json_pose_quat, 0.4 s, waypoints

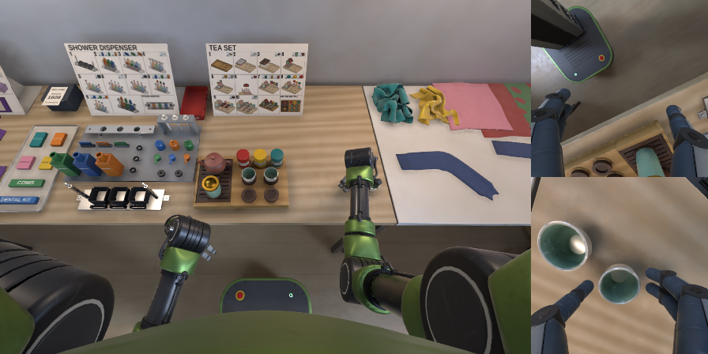R 531 -340 839, 0 0 -100, -62 79 0, 72, tips 0 -45 146, 12 44 146, -12 44 147. L 282 229 917, 0 0 -100, 58 82 0, 126, tips 0 75 145, 12 -74 146, -12 -74 146. Base. Head 0 62. Camera 96 0 1694, 47 0 -88, 0 -100 0
{"right": {"position": [0.531, -0.340, 0.839], "rotation": [0.002, 0.325, -0.946, -0.001], "gripper": 0.072, "thumb": [0.000, -0.045, 0.146], "index": [0.012, 0.044, 0.146], "middle": [-0.012, 0.044, 0.147]}, "left": {"position": [0.282, 0.229, 0.917], "rotation": [0.001, -0.302, -0.953, 0.002], "gripper": 0.126, "thumb": [0.000, 0.075, 0.145], "index": [0.012, -0.074, 0.146], "middle": [-0.012, -0.074, 0.146]}, "base": [0.000, 0.000, 0.000], "head": [-0.001, 1.082]}

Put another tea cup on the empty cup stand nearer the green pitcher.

{"right": {"gripper": 0.058, "thumb": [0.000, -0.037, 0.146], "index": [0.012, 0.036, 0.146], "middle": [-0.012, 0.036, 0.147]}, "left": {"thumb": [0.000, 0.076, 0.145], "index": [0.012, -0.074, 0.147], "middle": [-0.012, -0.074, 0.147]}, "head": [-0.002, 1.081]}
